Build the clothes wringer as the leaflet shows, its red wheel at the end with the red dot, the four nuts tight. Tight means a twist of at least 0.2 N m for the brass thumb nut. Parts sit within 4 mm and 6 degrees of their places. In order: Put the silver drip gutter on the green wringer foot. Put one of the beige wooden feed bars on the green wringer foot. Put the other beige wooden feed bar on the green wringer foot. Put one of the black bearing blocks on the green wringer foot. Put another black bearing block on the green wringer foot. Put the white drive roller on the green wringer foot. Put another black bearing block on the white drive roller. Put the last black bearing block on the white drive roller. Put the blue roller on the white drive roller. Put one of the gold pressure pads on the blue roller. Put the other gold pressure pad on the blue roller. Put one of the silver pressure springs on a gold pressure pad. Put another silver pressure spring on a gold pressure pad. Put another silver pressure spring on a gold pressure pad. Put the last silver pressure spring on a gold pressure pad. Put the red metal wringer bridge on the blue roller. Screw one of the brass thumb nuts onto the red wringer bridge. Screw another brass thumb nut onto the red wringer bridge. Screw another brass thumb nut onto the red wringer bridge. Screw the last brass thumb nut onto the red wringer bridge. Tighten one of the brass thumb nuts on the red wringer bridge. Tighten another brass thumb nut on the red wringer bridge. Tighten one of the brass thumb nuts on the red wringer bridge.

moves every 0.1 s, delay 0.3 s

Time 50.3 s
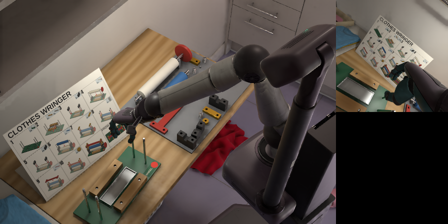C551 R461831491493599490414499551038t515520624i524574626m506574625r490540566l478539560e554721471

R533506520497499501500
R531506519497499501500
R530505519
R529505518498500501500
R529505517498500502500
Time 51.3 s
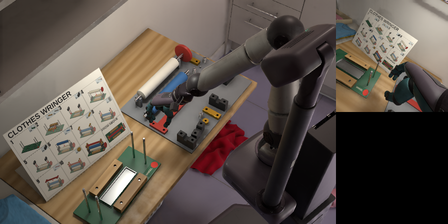C551 R490834508489598482413500549038t515520624i524574626m506574625r490540566l478539560e577717493

R547511530496499502500
R554516533496499503500
R558522535495499503500
R555529533495499503500
R549537530496499502500
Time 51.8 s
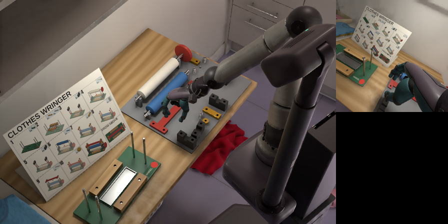C551 R504837518488597477412500548038t515520624i524574626m506574625r490540566l478539560e594722509

R538541523497499502500
R527543516
R517538509498500500500
R509531505
R504522501
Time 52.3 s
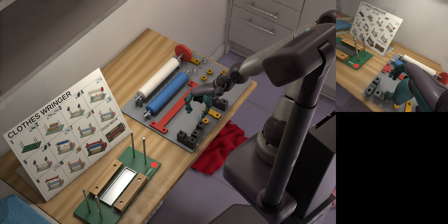C551 R523847530484595472412499547038t515520624i524574626m506574625r490540566l478539560e622741525

R502513500
R501506499501500500500
hold
R500501499
hold
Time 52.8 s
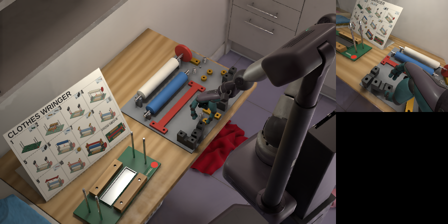C551 R529861533484594469411500547038t515520624i524574626m506574625r490540566l478539560e624750533

hold
hold
hold
hold
hold
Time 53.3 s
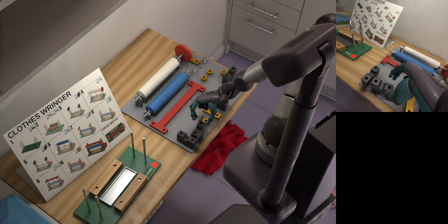C551 R529862533484594470411500546038t515520624i524574626m506574625r490540566l478539560e623750534

R500500499
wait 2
R500500499i500498500m500498500
R500506498t501504499i500497499m500497499
R499512498t501516497i499492498m500492498r500500498l501500498
R499518499t500505499i500497499m500497499r500500499l501500500
R499520499t501513497i499492499m500493498r500501498l500500498
R500519499t499493502i501503501m500503501r500500501l500500501
R501516499
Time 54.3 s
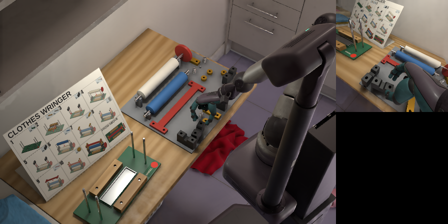C551 R529863533484594470411500546034t515523624i524571625m506571625r490540566l478539560e622751535

R501511499t498489503m500505502
hold
Rt500499500
hold
hold
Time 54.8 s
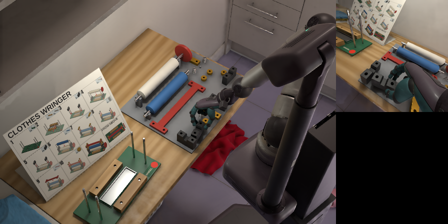C551 R529871533484594470411500546031t515524624i524570625m506570625r490540566l479539559e619755540

hold
Rt500505500i500491500m500494500
hold
Rt500505500i500495500m500494500
Rt500502500m500495500
Rt502515496i498493498m500493497r500500499l500500499
Rt503530488i497484494m499487493r500500497l500500497
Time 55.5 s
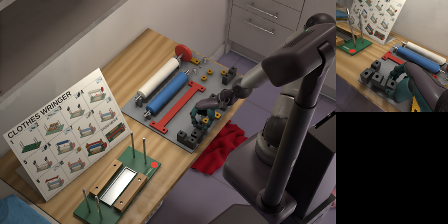C551 R529871533484594470411500546024t515526624i524564625m506567626r490540566l479539559e618756540

Rt505540480i497479491m499482490
Rt505538481r500500497l501501497
R500493499t505539481i496478491m499481491r500500497l501501498
R500481499t505537482m499482491l501501498
R500464499t505535484i497480492m500483492r500500497l500500498
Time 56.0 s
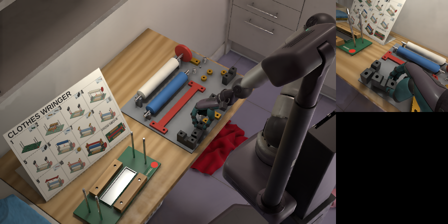C551 R529871533484594470411500546018t515530624i524563625m506563624r490540563l479539557e618755540

R499449498t504532486i499481493m501485493l500500498
R495438495500496500500t504530488i499482494m500486494r500501497l500500498
R490434490500491500500t503527490i498484495m499487495l500501498
R482435483499485500500t503525491i498485495m499488495
R475439476499482500500t503523492i498487496m499490496r499501499l500501499
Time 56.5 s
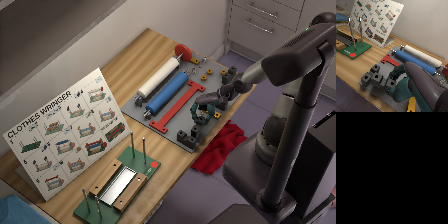C551 R528862533484594470412500547018t515530624i524563625m507563625r490540559l479540554e622750534

R466446469499480500500t503520493i498489496m499491496l500501499
R459455463500480500500t503519494m499492497r500501499
R453464458500479501500r500501499
R450473455499479501500t503523492i498488496m500490496
R448481453499478501500t503525491i498487495m500489495r500501499
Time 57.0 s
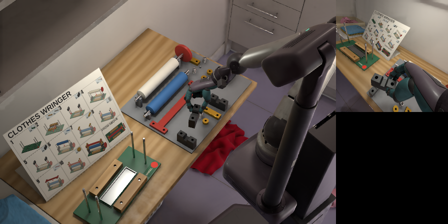C551 R522839527489594468405500532018t514529624i524563625m506563625r490541557l478541552e627743524

R447486451499478500500t504527490i498485495m500488495
R446489451500477500500t504529489
R445490450500477500500
R446491450500477501500
R446491450500477501500t504527490
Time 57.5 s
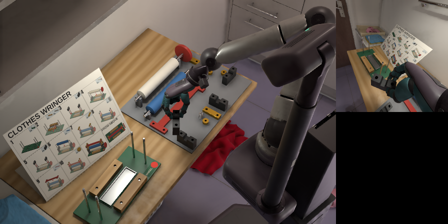C551 R501826508500594466400500500018t514529624i524562625m506563625r490543556l478542551e609742533

R446491450500477501500t504525491i497487495m499489495
R446491450500477501500t504524491
R446491450500478500500t504523492i497488496m499490496
R447490450500478500500
R447490450500478500500t504524492
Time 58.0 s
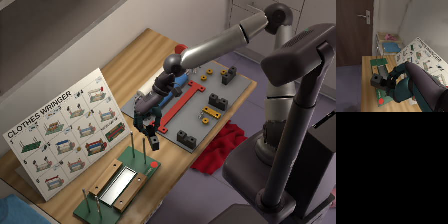C551 R479823489511594468405500468018t514529624i525562625m507563625r490543556l478542551e579746541

R447490450500478501500
R447492450500479501500
R447492450500479501500e425535462
R449494451500480501500
R451498453500482501500
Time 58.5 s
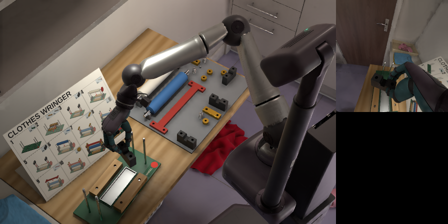C551 R457819469521594473420501440018t515529624i524563625m506563625r490543556l478542551e547756536

R457504458500484500500t504523492m499491496
R464510464500487500500
R474515474500490500500
R484518483i498486495
R492516492t503524491m500490496
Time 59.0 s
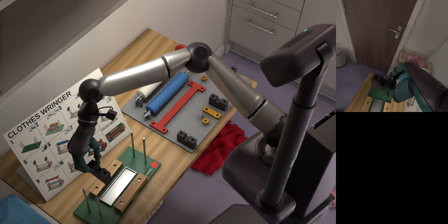C551 R436818450527594479439500421018t515529624i524563626m506563625r490543556l478542551e519769518

R497512497
R500508499500500501500
R501505499
hold
R502501500
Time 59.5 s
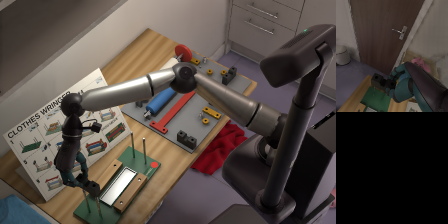C551 R429824443529594482447500415018t515529624i524562625m506563625r490543556l478542551e510777507

hold
hold
hold
hold
hold
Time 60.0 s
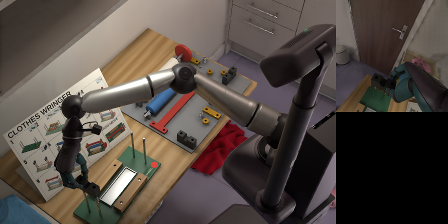C551 R429826443529594482447500415018t515529624i524562625m506563625r490543556l478542551e510777507

hold
hold
hold
hold
R503498500
hold
hold
R502499500
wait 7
R501500500
R501502500499500499500
R500504500498501498500
R500506500t504524491i497485494
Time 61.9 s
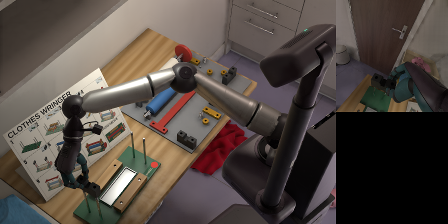C551 R429826443529594482447500416018t515529624i524562625m506563625r490543556l478542551e510777508

R500506500498501498500
R501506500498501498500
R501506500t505527490i498484494
R502506500t505528490m499489496
R502506500t505528489
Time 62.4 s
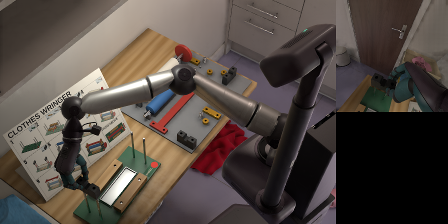C551 R429828443531593479446499416018t515529624i523562625m506563625r490543556l478542551e509779508

R502506500
R502506500t504527490m500490496
R501506500t504526490i497485494m500491496
R501506500t504525491
R501506500t504524492i497486495
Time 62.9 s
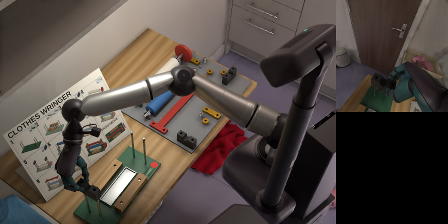C551 R429831443532592478445499416018t515529624i524562625m506563625r490543556l478542551e509781508

R502506500m500492497
R502506500
R502505500
R502503500
hold
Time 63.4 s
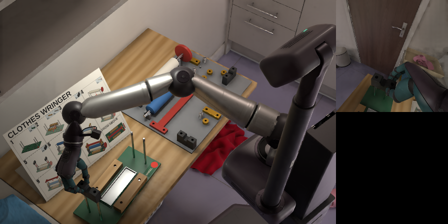C551 R429834443532592478445499416018t515529624i523562625m506563625r490543556l478542551e508782508

hold
hold
R501511500
R501523500
R501539500e496526502
R502548500e495530502
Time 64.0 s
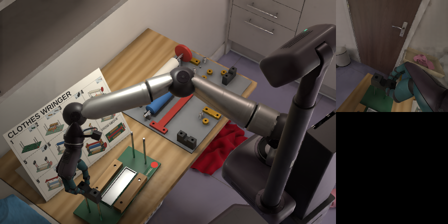C551 R429835444532592478445499416018t515529624i523562625m507563625r490543556l478542551e509783508

R502554500
R502556500
R502553500
R501548500t503523492m499492497
R501538500
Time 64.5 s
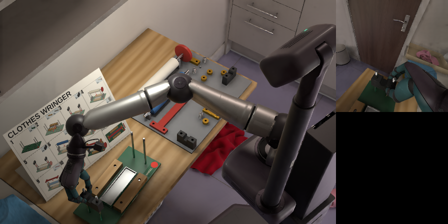C551 R429852444532592478445499416018t515529624i523563625m507563625r490543556l478542551e507791509

R501528500
R501516500
Rt503524492
hold
hold
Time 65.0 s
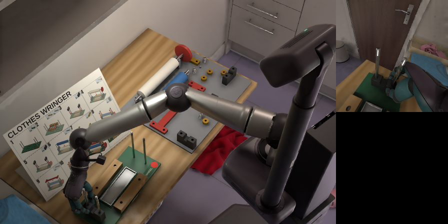C551 R429869444532592478445499416018t515529624i523563625m506563625r490543556l478542551e506801508

Rt501513497i499492498m500496499
Rt500500499i500499500m500499500
Rt500498500i500502500m500502500
Rt500496500i500504500m500504500
R502500500t500494500i500507500m500508500r500499502l500499501
Rt500495500i500506500r500498506l500500503
Rt500498500m500504500r500498506l500499503
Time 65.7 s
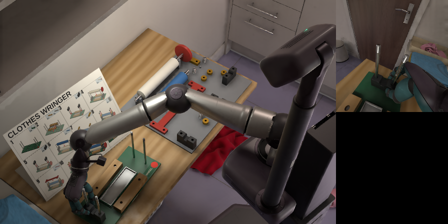C551 R428870444532592478445499416022t515527624i523564626m506564625r490543556l478542551e506802507

Rr500499503l501498506
R502492499r500500504
R502479499r500500504l500500503
R501462500l500500502
R501445500r500500502
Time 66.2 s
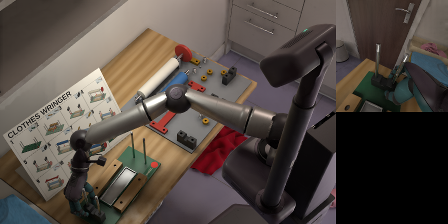C551 R429871444532592478445499416034t515522624i523571626m506571625r490540561l478540555e506802508

R502435501e504468503
R502428501e505467502
R503426502
R505424503
R509425506
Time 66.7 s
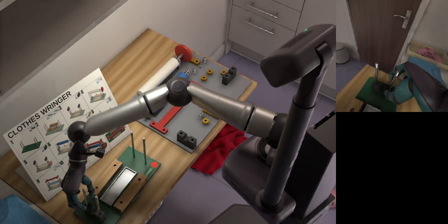C551 R429856443531592478445499416034t515522624i523571626m506571625r490540566l478540559e507794509

R513426510
R521432518500500500500
R530440527
R539454535500501501500e536469537
R547472543e544476546
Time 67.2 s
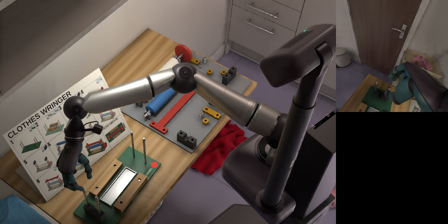C551 R430826445531592478445499416034t515522624i523571626m506571625r490540566l479540559e511778510

R551491547e549484550
R553507548501501500500e550491549
R553517548e551496546
R553524548
R553525548
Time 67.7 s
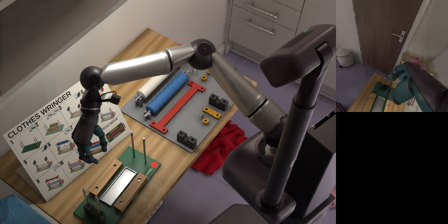C551 R445809459530593478444498417034t515522624i523571626m506571625r490540566l479540559e526766525

R553527548500501500500
R552526547
R552527547e555507528
R552526547501500500500e554510525
R552527547
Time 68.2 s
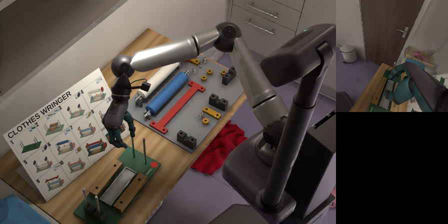C551 R466818479529593479443499418034t515522624i523571626m506571625r490540566l479540559e547765542

R552527547501501500500
R552528547
R550532545
R548536544501500500500e548519511
R544542540501500501500e542522509
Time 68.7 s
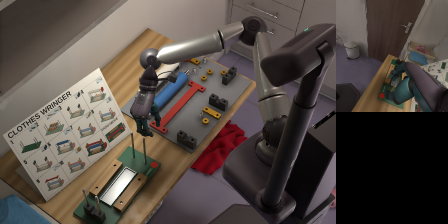C551 R486829498529594479442499418034t515522624i523571626m506571625r490540566l479540559e570768552

R538546534e535524508
R531548527e526525507
R522546519
R514541512
R508533506501501500500
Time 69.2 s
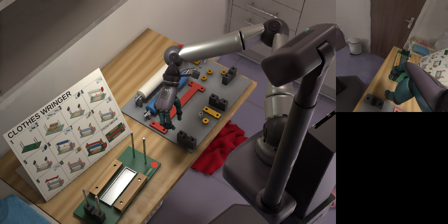C551 R505845516528594479442499419034t515522624i523571626m506571625r490540566l479540559e589775557

R504523502
R502514500
R501507500500500500500
hold
hold
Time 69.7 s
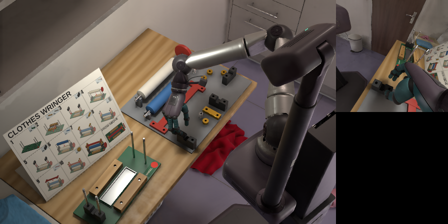C551 R510860521527594480441499419034t515522624i523571626m506571625r490540566l479540559e593783559

hold
hold
hold
R500500499
R500500498
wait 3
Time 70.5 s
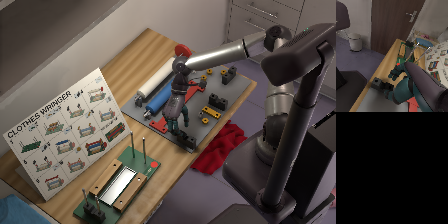C551 R510862521527594479441499419034t515522624i523571626m506571625r490540566l479540559e592784559

R500506499
R499512499
R499518499
R500520499
R501519500
R501516500
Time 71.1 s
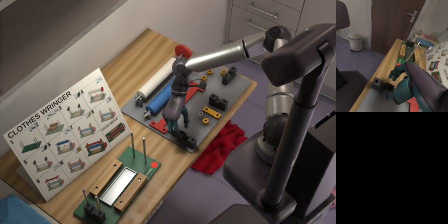C551 R510864521527594479441499419034t515522624i523571626m506571625r490540566l479540559e592785559

hold
R500505499
R500501499
hold
hold
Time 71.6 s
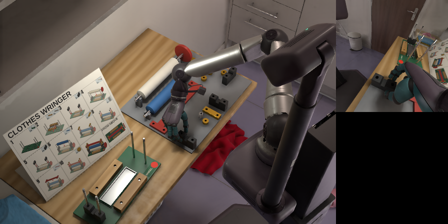C551 R510871521528594479441499419034t515522624i523571626m506571625r490540566l479540559e590789560

Rt500506500i500495500m500495500
Rt500510500
Rt500504500i500494500m500495500
Rt500504500i500494500m500495500
Rt500500499i500499500m500499500
Rt502517495i499493498m500493497r500500499l500500499
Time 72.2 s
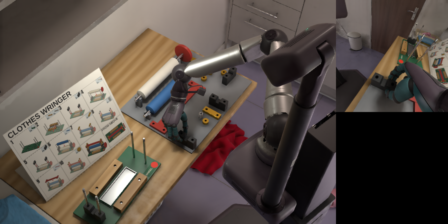C551 R510872521527594479441499419028t515525624i523568626m506569626r490540566l479540559e590789560

Rt504532487i498486494m500487493r500500497l500500497
Rt505540480i497480491m499481490l501500497
R501497499r500500497
R500487499i498479492m499481491r500500497l501501498
R497473498l500500498e502488498
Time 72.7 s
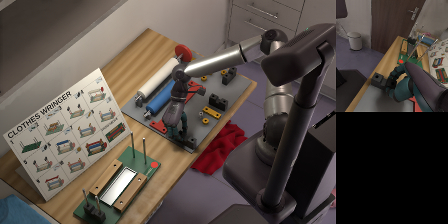C551 R510872521527594479441499419018t515531624i523564625m506565625r490540565l478540558e590789560

R489459495500499500500r500500497l500500498e497482497
R481449490t504536483i497480493m498482492r500500497l500500498e487476495
R470445485500498500500t503533485i497482494m498483493l500501498e476477495
R462446481500498500500t503531486i497483494m499484493r500501498l500501498
R455449478500498500500t503528489i497485495m500486494
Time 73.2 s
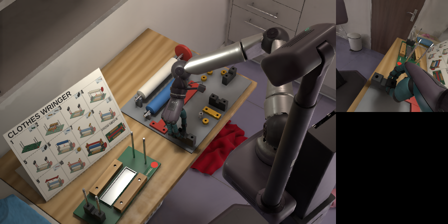C551 R509865520527594480441499419017t516532623i524564625m507564625r490540560l479540554e590786559

R451452476500498500500t503526490i498486495m499487494r499501498l500501499
R449454475500498500500t502525491m499487495r499501499l500501499
R449456475500498500500t502524491i498487496m499488495
R451458476500498500500t503526490r500502499
R453461477500498500500e452492483
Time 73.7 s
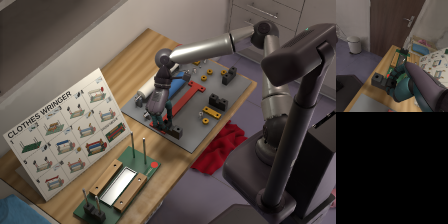C551 R496846514528594480443500418018t515531624i523564625m507565625r491541557l478541552e577777557

R458467479500498500500t503529488i499485494m500486494e457495483
R464473482t503530487i499484494e462497484
R472483486i498484494m499485494e470500487
R480493490t504531487
R489501494
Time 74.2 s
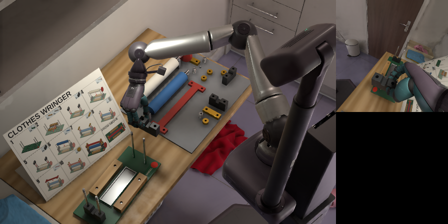C551 R474828504529594481446500416018t515531624i523564625m506564625r490543556l478542551e558772550

R495504497
R499504499
R501503500
hold
R502501500
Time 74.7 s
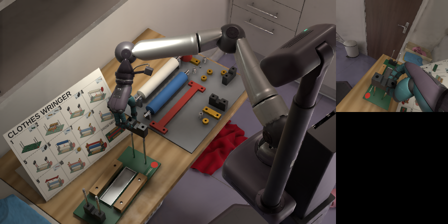C551 R465825500529594482446500416018t515531624i523564625m505564625r490543556l478542551e549772547

hold
Rt503530487m500486494
hold
hold
hold
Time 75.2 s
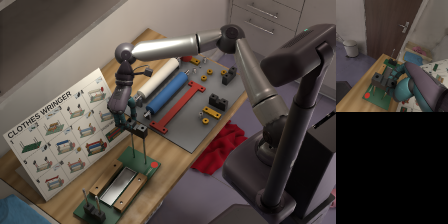C551 R465826500529594482446500416018t515531624i523564625m505564625r490543556l478542551e549772547

hold
hold
R502499500
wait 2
R502500500
R502502500
R502504500499500500500
R502506500
R502507500498501500500
R503507500
R503507501
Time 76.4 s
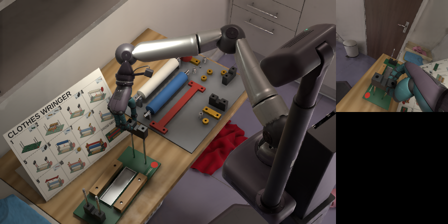C551 R465827500529594481446500416018t515531624i523564625m506564625r490543556l478542551e549773547

R502506500
R501506500
R501506500
R501506500
R502506500
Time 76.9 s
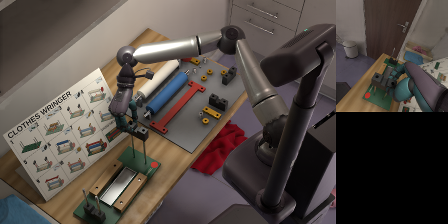C551 R466830501529593479446498416018t515531624i523564625m506564625r490543556l478542551e550775548

R502506500
R502506500
R501506500
R501507500
hold
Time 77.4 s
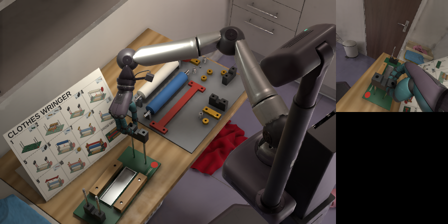C551 R466833501529593479446498416018t515531624i523564625m506564625r490543556l478542551e550776548

R502503500
hold
R502500500
hold
hold
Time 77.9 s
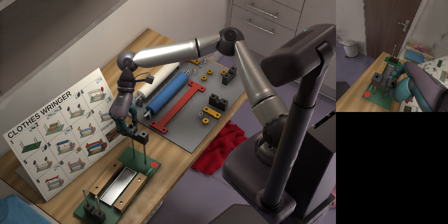C551 R465835501529593479446498416018t515531624i523564625m506564625r490543556l478542551e549777549

R501511499
R501523499
R501539499e494523504
R501548500
R501554500
R501556500
R501553499
